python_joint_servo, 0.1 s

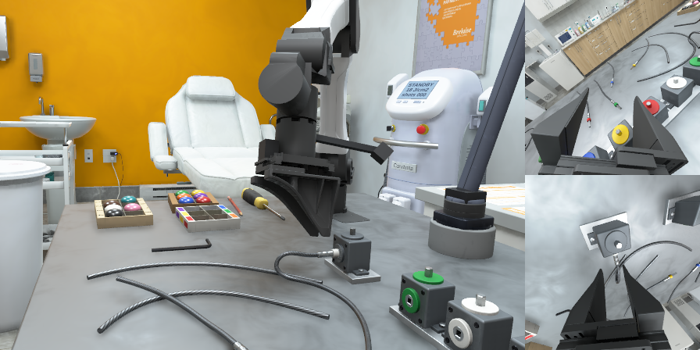R joints 47 13 105 45 86 54, 278 4 62, 15 26 -95, 9 96 28, 33. L joints -63 6 146 46 11 33, 283 361 112, 85 -49 -19, -49 -61 -62, 75. Camera 601 514 230, -41 -90 -16, -91 41 3
right.servo_j([0.821, 0.225, 1.834, 0.779, 1.503, 0.939])
right.gripper.move(0.033)
left.servo_j([-1.106, 0.098, 2.551, 0.801, 0.197, 0.579])
left.gripper.move(0.075)

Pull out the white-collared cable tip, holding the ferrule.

right.servo_j([0.833, 0.254, 1.879, 0.694, 1.495, 0.931])
